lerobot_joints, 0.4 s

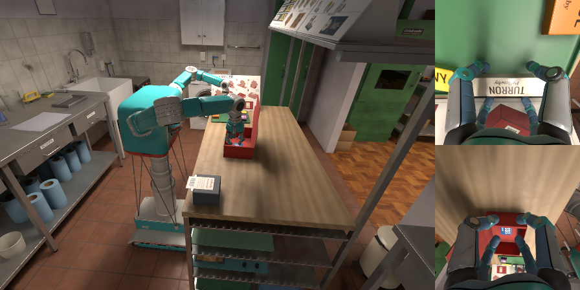R joints 118 67 -103 96 126 -69 -91, 493 -216 177, 8 25 -97, -71 70 12, 43, tips 0 -28 124, 28 0 123, 0 28 123, -28 0 123. L joints 53 100 -60 99 -80 77 -118, 394 547 23, 0 0 -100, -65 -76 -1, 81, tips 0 48 123, 46 0 123, 0 -46 123, -46 0 123. Torso joints 374. Base. Camera 479 -1111 688, -7 85 -52, 100 10 3
{"right_j1.pos": 118.4, "right_j2.pos": 67.4, "right_j3.pos": -103.4, "right_j4.pos": 96.4, "right_j5.pos": 126.0, "right_j6.pos": -69.0, "right_j7.pos": -90.7, "right_grip.pos": 34, "right_thumb_x.pos": 0.0, "right_thumb_y.pos": -28.3, "right_thumb_z.pos": 123.6, "right_index_x.pos": 28.0, "right_index_y.pos": 0.0, "right_index_z.pos": 123.3, "right_middle_x.pos": 0.0, "right_middle_y.pos": 27.7, "right_middle_z.pos": 123.5, "right_ring_x.pos": -27.7, "right_ring_y.pos": 0.0, "right_ring_z.pos": 123.2, "left_j1.pos": 52.5, "left_j2.pos": 99.7, "left_j3.pos": -59.6, "left_j4.pos": 98.6, "left_j5.pos": -79.7, "left_j6.pos": 76.7, "left_j7.pos": -117.7, "left_grip.pos": 64, "left_thumb_x.pos": 0.0, "left_thumb_y.pos": 48.1, "left_thumb_z.pos": 123.2, "left_index_x.pos": 45.6, "left_index_y.pos": 0.0, "left_index_z.pos": 123.3, "left_middle_x.pos": 0.0, "left_middle_y.pos": -46.1, "left_middle_z.pos": 123.2, "left_ring_x.pos": -46.0, "left_ring_y.pos": 0.0, "left_ring_z.pos": 123.2, "t1.pos": 373.8, "forward.pos": 0.0, "left.pos": 0.0, "turn_left.pos": 0.0}

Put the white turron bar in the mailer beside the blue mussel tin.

{"right_j1.pos": 118.4, "right_j2.pos": 67.3, "right_j3.pos": -103.4, "right_j4.pos": 96.3, "right_j5.pos": 126.0, "right_j6.pos": -69.0, "right_j7.pos": -90.8, "right_grip.pos": 34, "right_thumb_x.pos": 0.0, "right_thumb_y.pos": -28.0, "right_thumb_z.pos": 123.5, "right_index_x.pos": 28.6, "right_index_y.pos": 0.0, "right_index_z.pos": 123.4, "right_middle_x.pos": 0.0, "right_middle_y.pos": 27.7, "right_middle_z.pos": 123.6, "right_ring_x.pos": -27.7, "right_ring_y.pos": 0.0, "right_ring_z.pos": 123.6, "left_j1.pos": 53.7, "left_j2.pos": 99.1, "left_j3.pos": -61.3, "left_j4.pos": 100.2, "left_j5.pos": -80.4, "left_j6.pos": 75.7, "left_j7.pos": -115.6, "left_grip.pos": 48, "left_thumb_x.pos": 0.0, "left_thumb_y.pos": 41.5, "left_thumb_z.pos": 122.7, "left_index_x.pos": 37.8, "left_index_y.pos": 0.0, "left_index_z.pos": 122.3, "left_middle_x.pos": 0.0, "left_middle_y.pos": -37.9, "left_middle_z.pos": 122.1, "left_ring_x.pos": -37.3, "left_ring_y.pos": 0.0, "left_ring_z.pos": 122.1, "t1.pos": 373.4, "forward.pos": 0.1, "left.pos": 0.0, "turn_left.pos": 0.0}
